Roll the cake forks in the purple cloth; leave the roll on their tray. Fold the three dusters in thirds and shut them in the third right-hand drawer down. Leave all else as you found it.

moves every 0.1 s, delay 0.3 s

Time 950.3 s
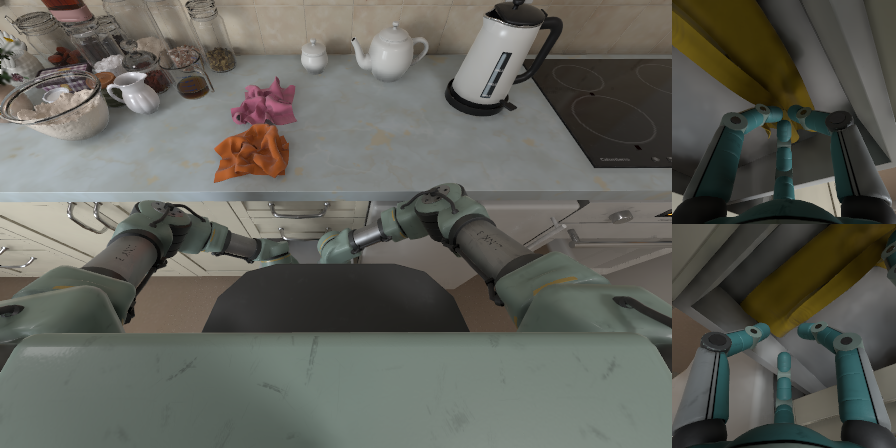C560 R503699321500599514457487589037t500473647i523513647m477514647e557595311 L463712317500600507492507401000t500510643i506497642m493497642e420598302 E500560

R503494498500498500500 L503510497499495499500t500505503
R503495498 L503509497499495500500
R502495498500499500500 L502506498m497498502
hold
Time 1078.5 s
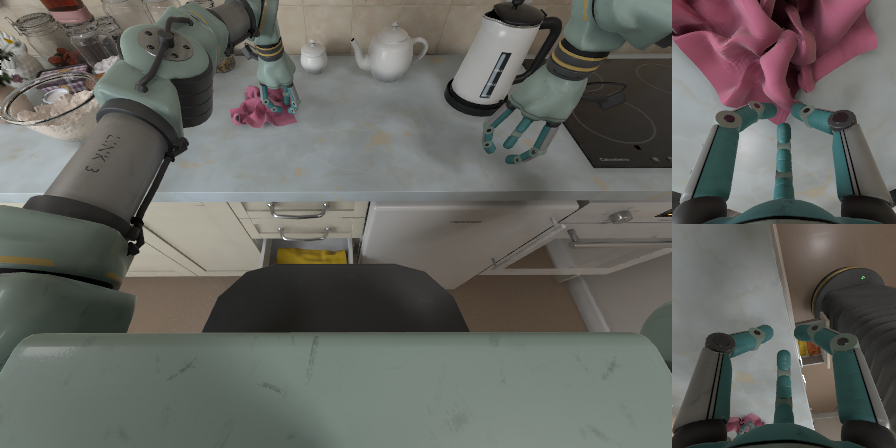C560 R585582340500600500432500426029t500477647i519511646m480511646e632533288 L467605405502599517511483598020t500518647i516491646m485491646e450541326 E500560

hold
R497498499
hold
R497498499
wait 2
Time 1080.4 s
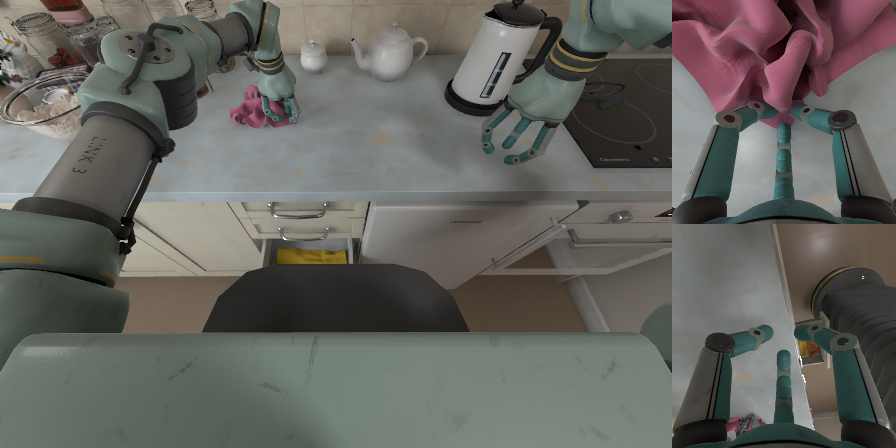C560 R585582340500600500432500426029t500477647i519511646m480511646e631533288 L467610404503598518512482598020t500518647i516491646m485491646e444542326 E500560

hold
hold
hold
L498499496
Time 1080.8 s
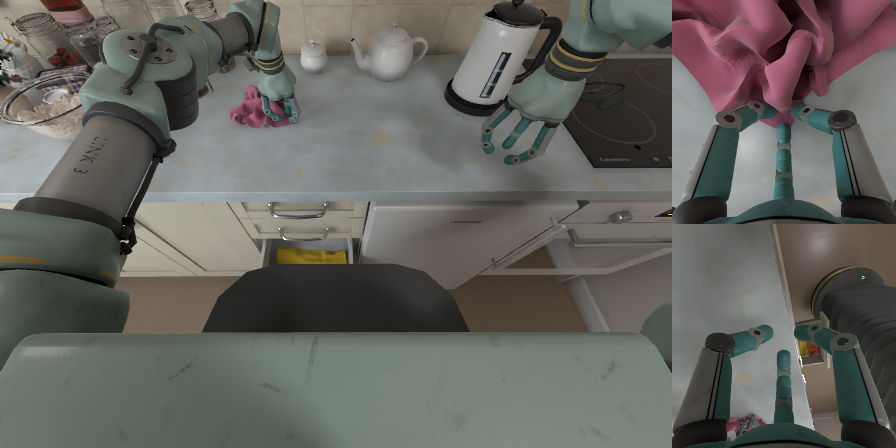C560 R585582340500600500432500426029t500477647i519511646m480511646e631533288 L467610404502598517512483598020t500518647i516491646m485491646e444542326 E500560

L497499494
hold
hold
hold
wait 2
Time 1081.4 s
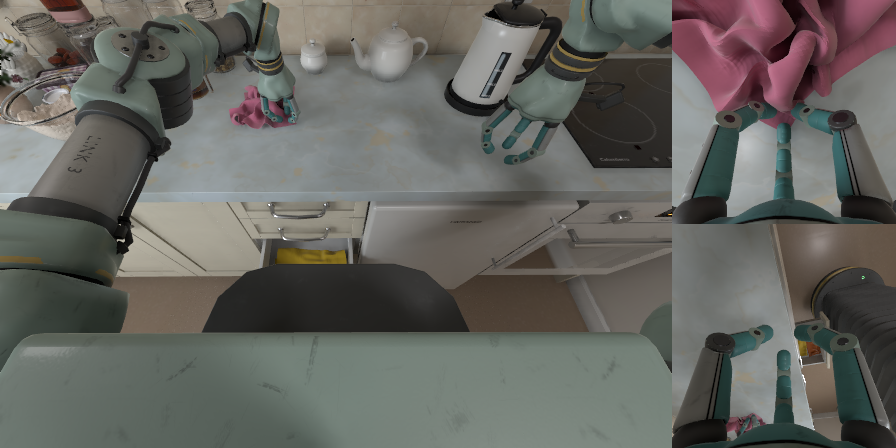C560 R585582340500600500432500426029t500477647i519511646m480511646e631533288 L467610403502598517512482598020t500518647i516491646m485491646e443541326 E500560

L499500497
hold
L499501498
L499502496
L500502491500501500500
L501502483499502500500
L502502474498504501500i500499501
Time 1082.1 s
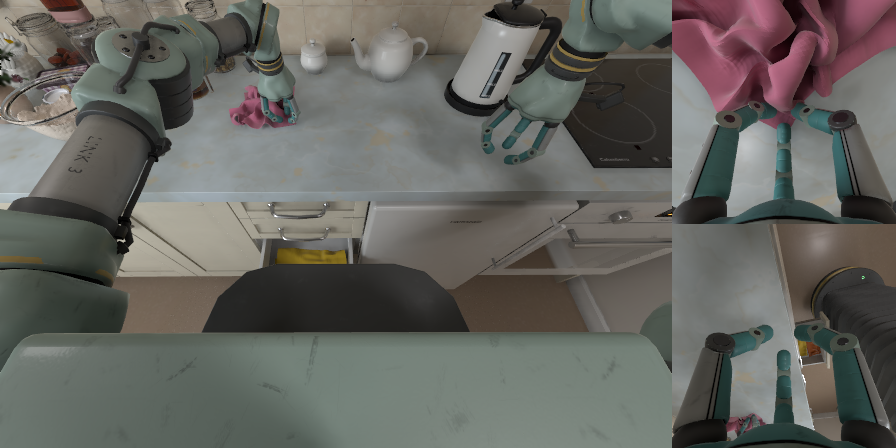C560 R585582340500600500432500426029t500477647i519511646m480511646e631533288 L467611403502598517512482598019t500518647i515491646m485491646e443542326 E500560

L503503466498505501500m498498501
L504504461497506501500m498497502
R499498499 L504505460497506500500i502497502m497497502
L505505460497506500500i502496502m496496503
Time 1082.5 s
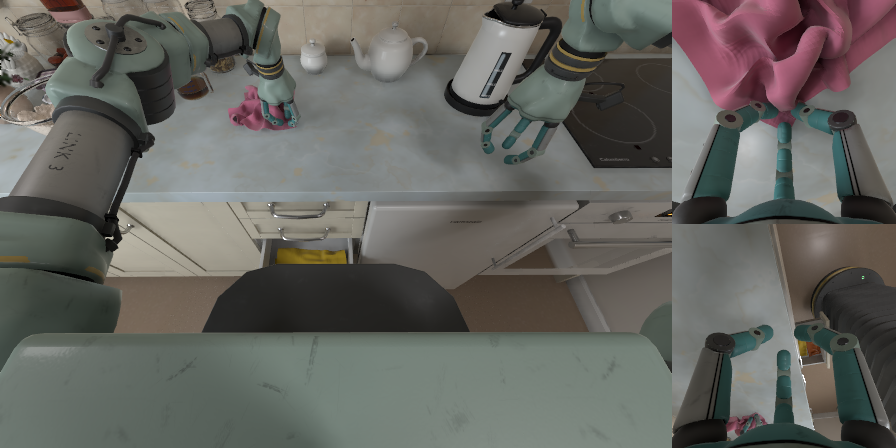C560 R585582340500600500432500426029t500477647i519511646m480511646e631534288 L468611396502599516515484597017t500518647i514493646m486493645e435538325 E500560

L506505461497506500500
L511506462497503500500i503495502m495495503
L516506464497499500500i503494503m495494504
L520506466497496501500m494493504
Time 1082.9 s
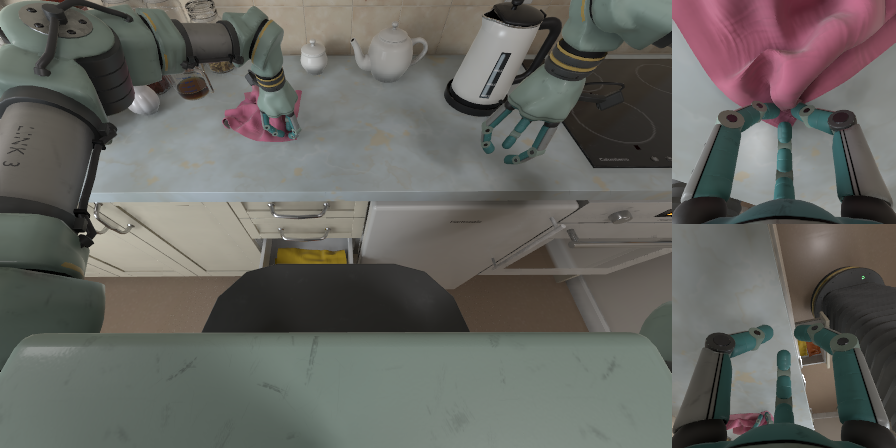C560 R585582340500600500432500426029t500477647i519511646m480511646e631534288 L470611384503599514522486596016t500518647i514494645m487494645e425533323 E500560

L523505467497496501500i503493503m493493504
L524505467497496500500i503493503
L524505467497495500500i503492503m492493504
L525505469497494500500m491494504
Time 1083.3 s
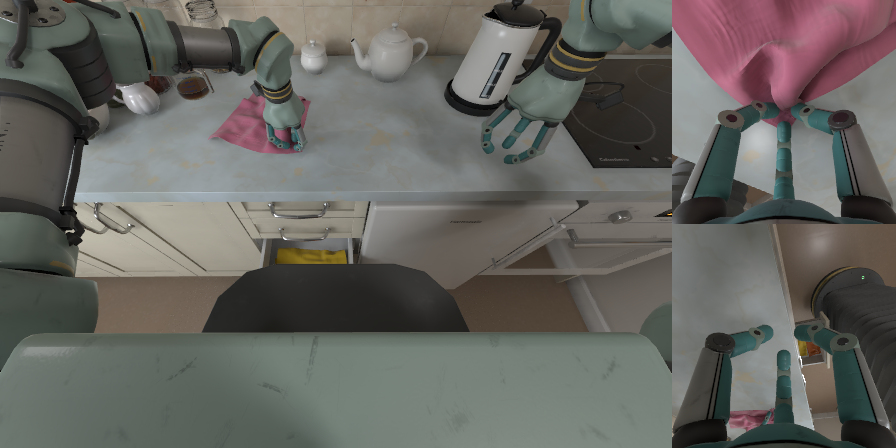C560 R585582340500600500432500426029t500477647i519511646m480511646e631534288 L477611372502599511520488597017t500518647i515493646m487492646e424531322 E500560

L527505472498493500500i503492502
L531505477499491500500
L534504481499490500500m492495503
L536504484499488500500m492495503
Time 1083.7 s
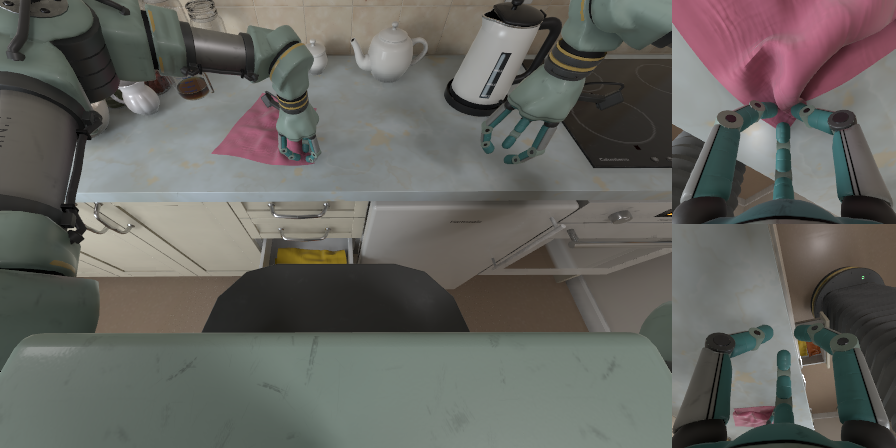C560 R585582340500600500432500426029t500477647i519511646m480511646e631534288 L485611364501600510514490599020t500518647i516491647m486491646e427529323 E500560

L536503486499488500500i501495501m492496503
L536503486500488499500i500497501
L536503487500488499500m492497503
L537503489500488499500i500499501
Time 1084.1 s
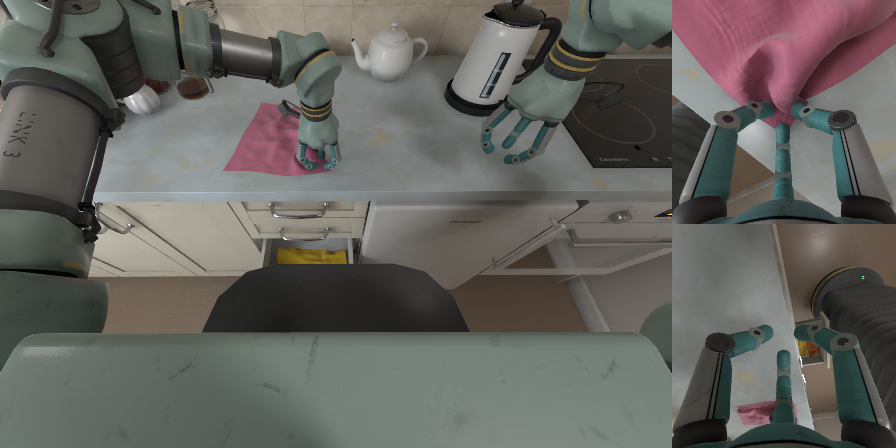C560 R585582340500600500432500426029t500477647i519511646m480511646e631534288 L498611358499600509499491600023t500518647i517488647m484489647e436529324 E500560

L537503492500489500500i501500501m493498503
L537503495500490500500i501500501
L538502498500490500500i501500501
L538502500500490500500i501500501
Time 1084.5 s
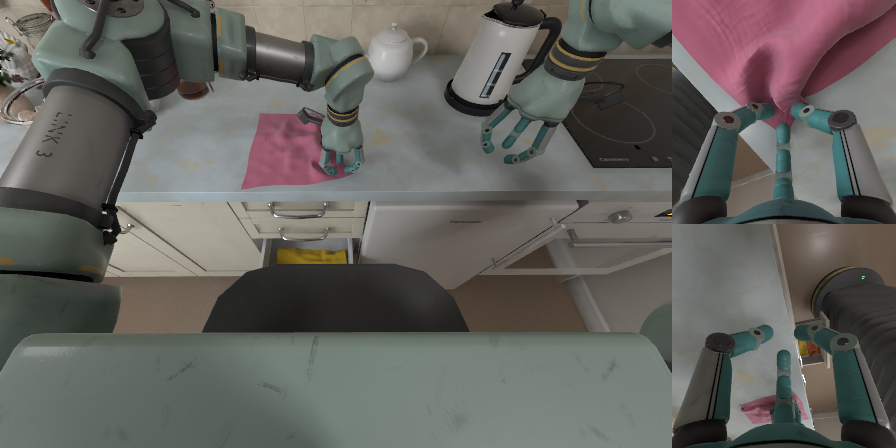C560 R585582340500600500432500426029t500477647i519511646m480511646e631534288 L511611356498600509486491599022t500518647i516489647m484490647e447530325 E500560

L538502501500490500500
L537502500500491500500i501500500m494498502
L537502500500491500500
L537502500500491500500i500501500
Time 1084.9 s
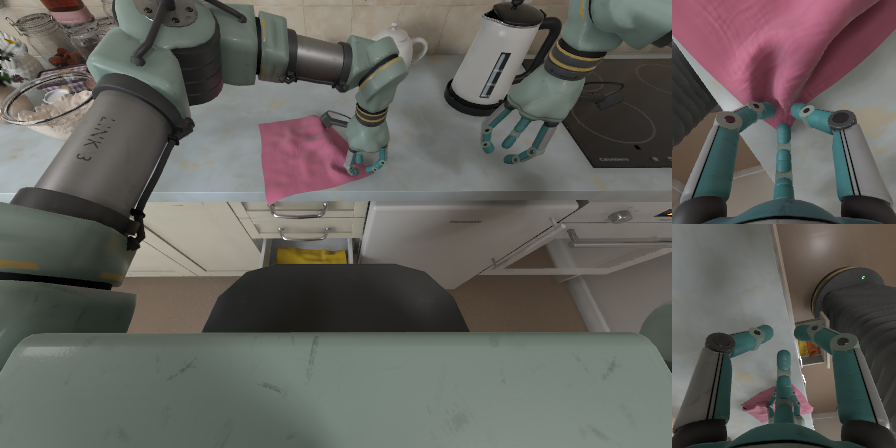C560 R585582340500600500432500426029t500477647i519511646m480511646e631533288 L522610356497600508476491597022t500518647i516490648m484490647e461532325 E500560

L536502501501491500500
L531502500501492500500m495497502
L523502500501494500500
L513502499500496499500
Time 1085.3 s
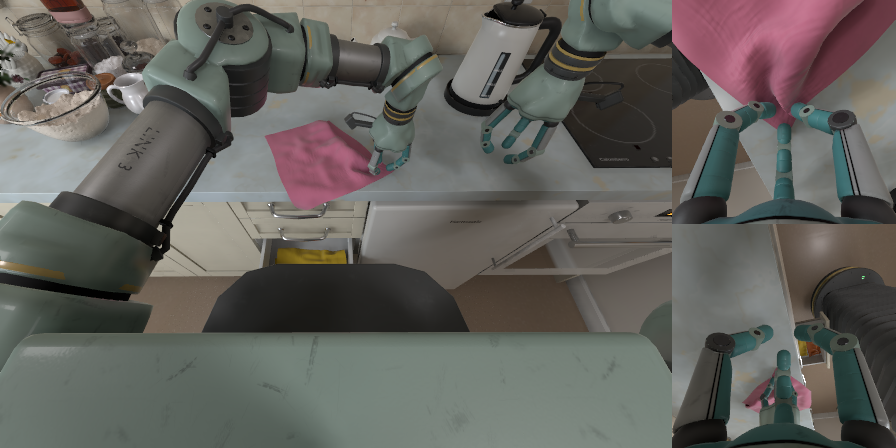C560 R585582340500600500432500426029t500477647i519511646m480511646e631533288 L534611357496600508465491593021t500518647i516491647m484491647e475535322 E500560

Li500499500
hold
L499501498500500500500
Li501499500
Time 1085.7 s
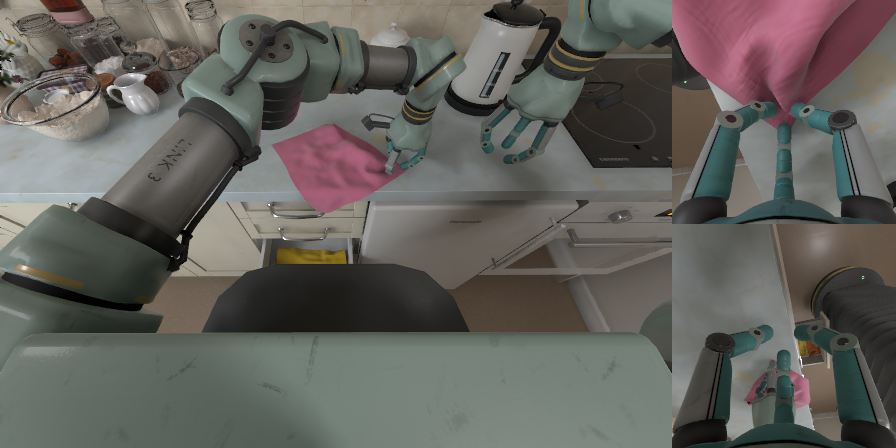C560 R584582340500600500432500426029t500477647i519511646m480511646e631533289 L541611357496600508460491591020t500518647i516492647m484491647e481537320 E500560

Lm495497503
hold
Lm496497503
L499499498t500505500i504497500m491494502
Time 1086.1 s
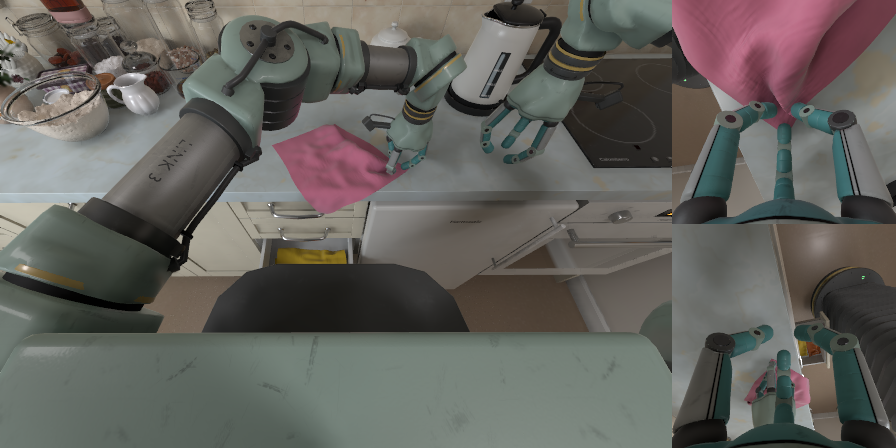C560 R584582340500600500432500426029t500477647i519511646m480511646e631533288 L541611357496600508460491591020t500518647i516491647m484491647e482537320 E500560

R498499500 L498494499500502500500m490493502
R497500500 L498489500i503498500m489493502
R497501501 L498484500500503500500m493495501
R495501501 L495482502501505500500m502501499
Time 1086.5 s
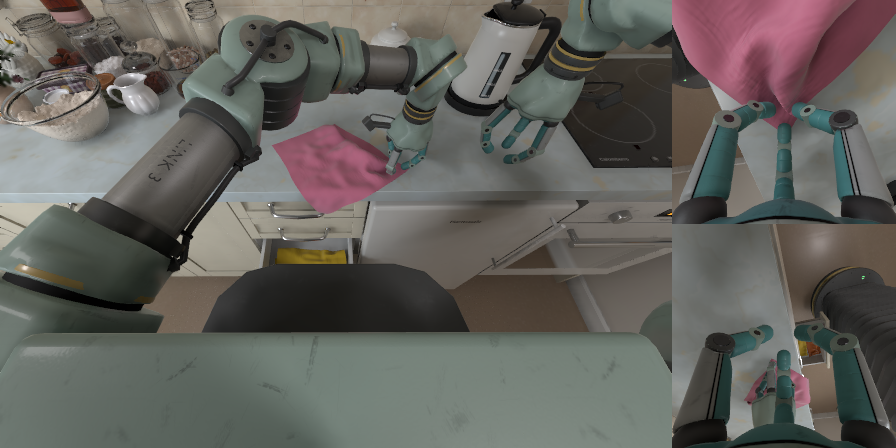C560 R584582340500600500432500426029t500477647i519511646m480511646e631533288 L541610357496600508460491591028t500522647i518489647m480489648e482536320 E500560

R490503503 L487482507501510500500m505503498
R485505504e491508513 L480483513501515500500m506503498
R482507506 L476484516501517500500
R482507506 L475484517501518500500
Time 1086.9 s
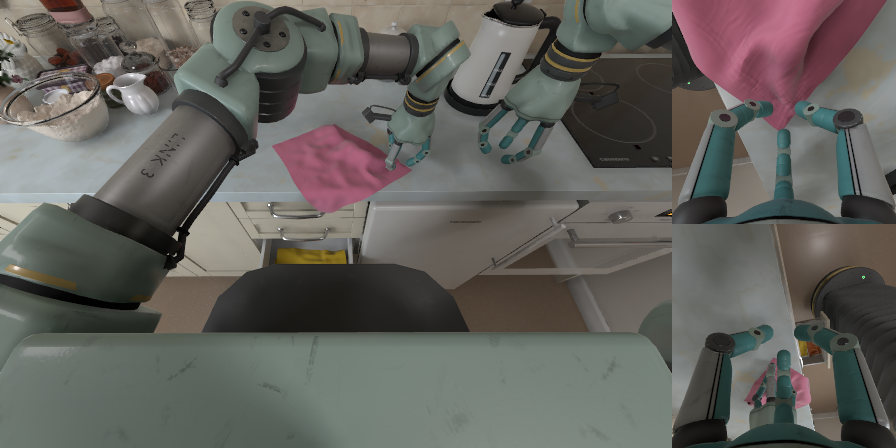C560 R582583341500600500432500426029t500477647i519511646m480511646e630534290 L538604359497600509468490594032t500523647i520488647m478487647e480533320 E500560

R482507506 L476484517501518500500m501501500
R481507506 L476486518501519500500
R479508507 L477491519501519500500
R476508508 L477495522502519500500
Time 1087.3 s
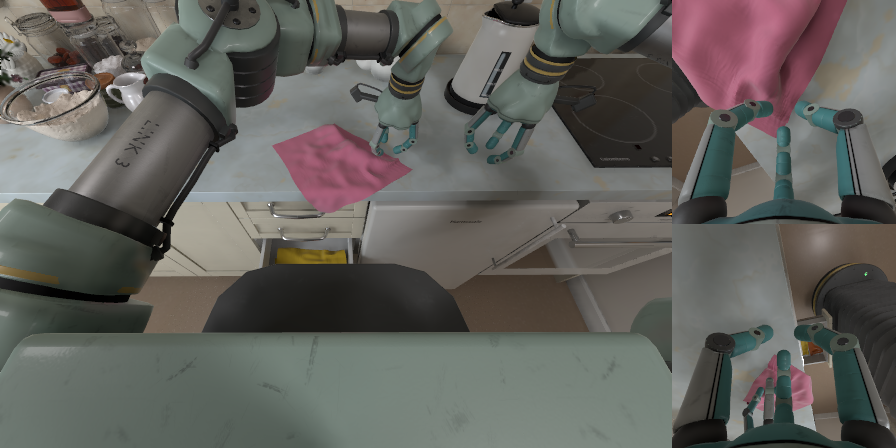C560 R577586343500600500433500426029t500477647i519511646m480511646e627536294 L532600365499599510487490599030t500523647i520488647m480488647e473529321 E500560

R474508510 L477498523502519500500
R473508510500500500500 L478499524502519500500
R474509510 L478499523502519499500
R474509510 L478498523502519499500
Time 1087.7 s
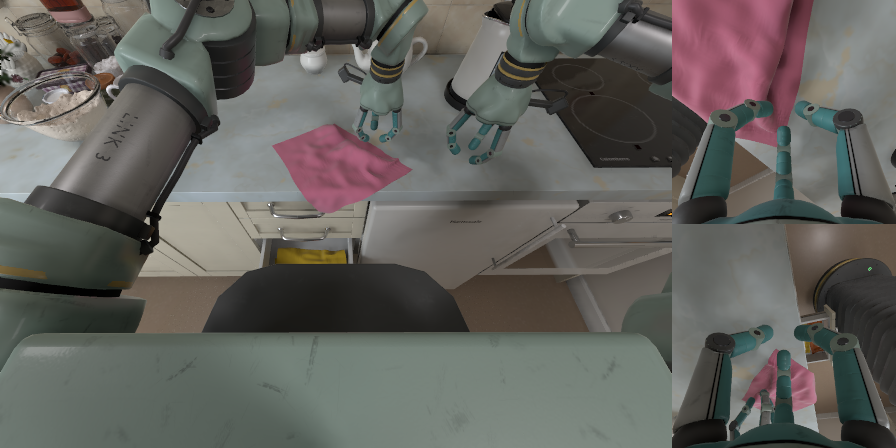C560 R570589347500600500432500426029t500477647i519511646m480511646e622537300 L524598372501599512510488599030t500523647i520488647m480489647e467528323 E500560

R474508510 L478498523502519499500
R474508510 L478498523502519500500
R474508510 L478499523502519500500
R475509509 L479500521502517500500
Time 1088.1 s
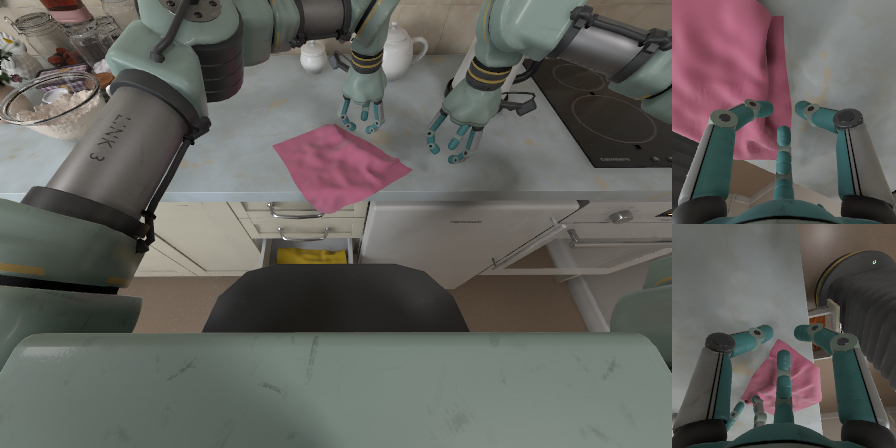C560 R561593350500600500432500426029t500477647i519511646m480511646e615539306 L517598381505599513532486594030t500523647i520488647m480489647e464530324 E500560

R477510509 L484504516502514500500
R480511509501500499500 L488507511501511500500
R482512509502500499500 L492509508501509500500
R483512509502500498500 L492509507500508500500
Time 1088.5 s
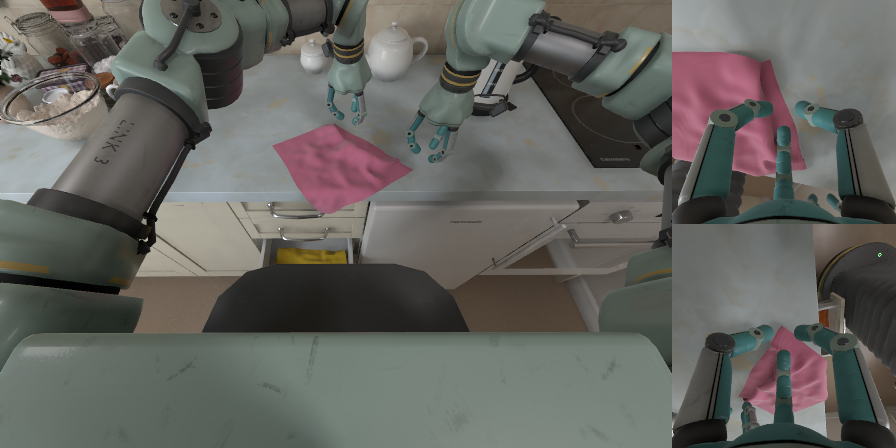C560 R552597355500600500432500426029t500477647i519511646m480511646e608541311 L510599390508599514552484584030t500523647i520488647m480489647e464533324 E500560

R483512509 L492509507500508500500
R484510507502500499500 L492507506500507500500
R490506504 L494505502
hold
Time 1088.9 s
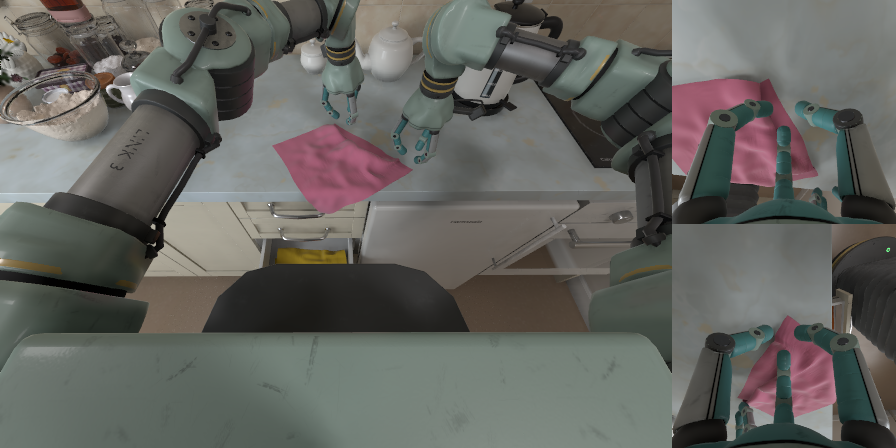C560 R547601358502600501433502426029t500477647i519511646m480511646e602543315 L508602393509599513559485579030t500523647i520488647m480489647e467538324 E500560

hold
R499498498
hold
hold
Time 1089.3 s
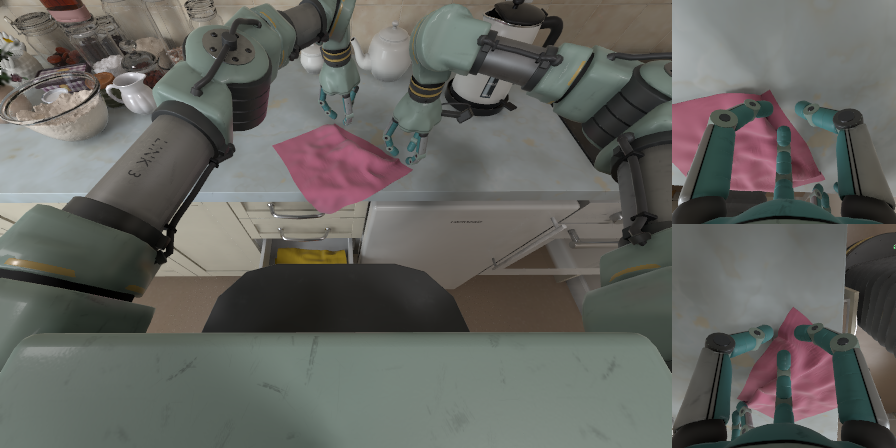C560 R545603359502600503432503426029t500477647i519511646m480511646e600545316 L507603394509599512562485577030t500523647i520488647m480489647e470540323 E500560

hold
L497499495
hold
hold
hold
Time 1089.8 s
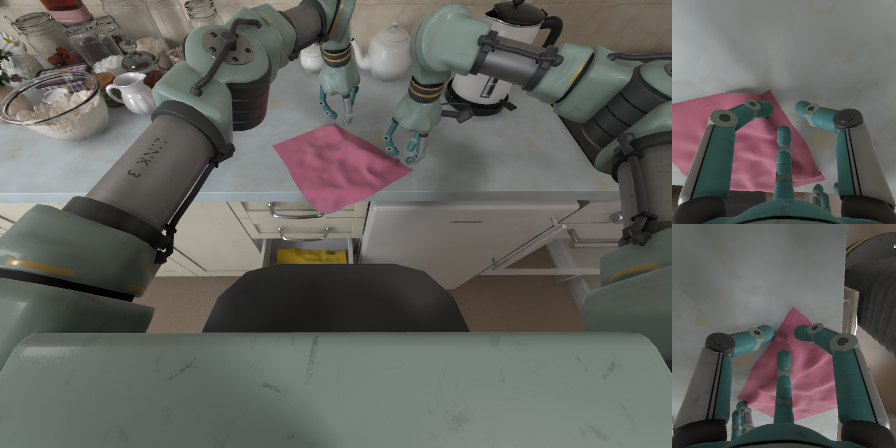C560 R545603359502600503432503426029t500477647i519511646m480511646e600545316 L507603394509599512562485577030t500523647i520488647m480489647e469540323 E500560

R501502499 L499502497501501499500
R503506500500501499500 L500506498501502499500
R504509500 L500509499501502498500
R504509501 L500509500501502498500
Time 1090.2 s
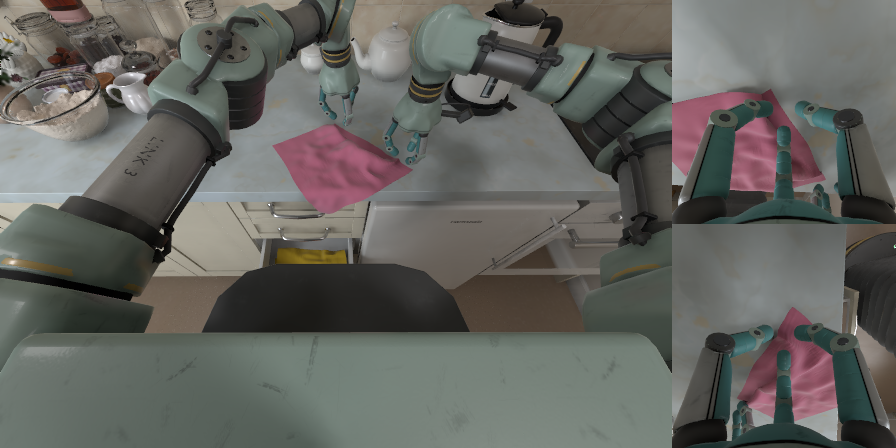C560 R545603359502600503433503426029t500477647i519511646m480511646e600545316 L507604394510599513563484576030t500523647i520488647m480489647e468540324 E500560

R504509500500501500500 L500509501501502498500
R504508500 L501508500501503499500
R503507500500501500500 L499507497
R502506499 L497504494
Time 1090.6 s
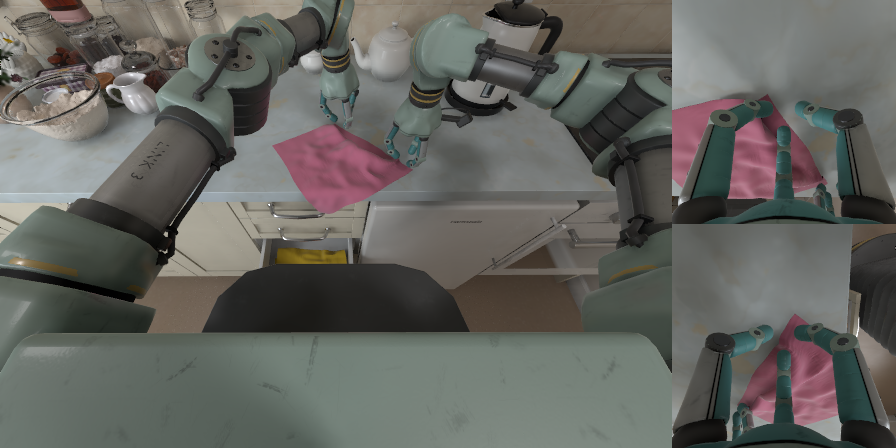C560 R547607360503600502432504427029t500477647i519511646m480511646e601547315 L508607396512598513564482574030t500523647i520488647m480489647e471543323 E500560

R499505499 L495502492
R498504499 L494501492
L495500493500500500500
hold
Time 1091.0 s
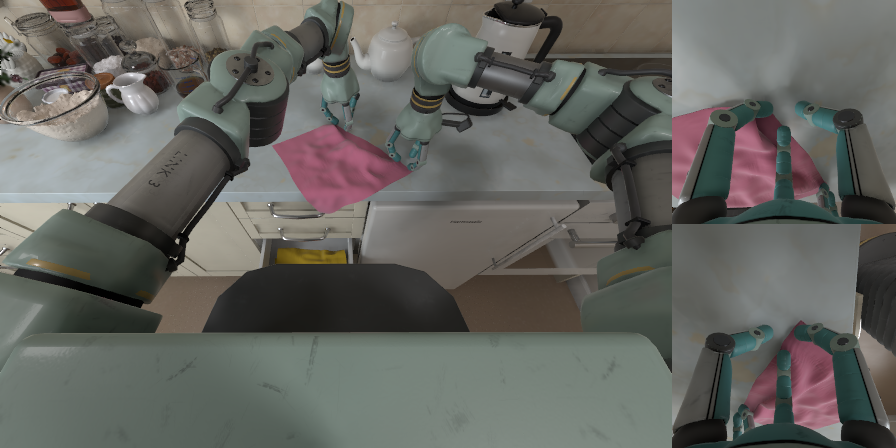C560 R547610360503600502431503428029t500477647i519511646m480511646e601549315 L507610396512598513565482573030t500523647i520488647m480489647e471545323 E500560

hold
hold
hold
hold
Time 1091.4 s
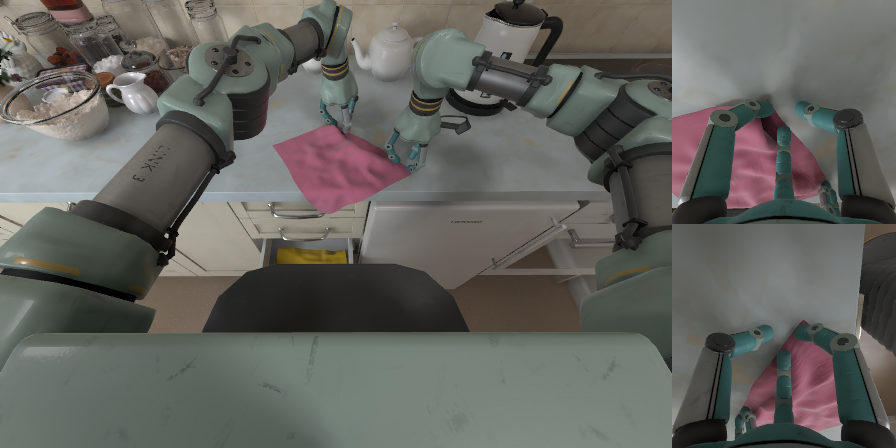C560 R547610360503600502431504428029t500477647i519511646m480511646e601550315 L507610395512598513565482573030t500523647i520488647m480489647e469544324 E500560

R498499498 L498499496
R499500498 L498500496
R499501498 L499501496
R500502499 L499501496
R499503499i501501500
